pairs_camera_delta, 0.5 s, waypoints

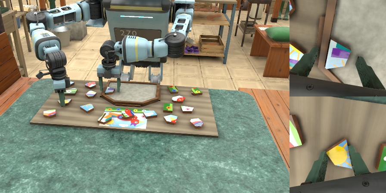R -386 20 1312, -1 87 50, -26 -49 83, 42. L -174 -39 1400, -2 87 50, 99 7 -8, 76. Base. Camera 716, 2 -87 -50

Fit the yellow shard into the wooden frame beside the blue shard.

R: position x=+4 y=-21 z=-11 rotation rx=-0.1 ry=-1.6 rz=-0.7 grip=-10 | L: position x=+4 y=-12 z=-9 rotation rx=+0.1 ry=-1.3 rz=-0.7
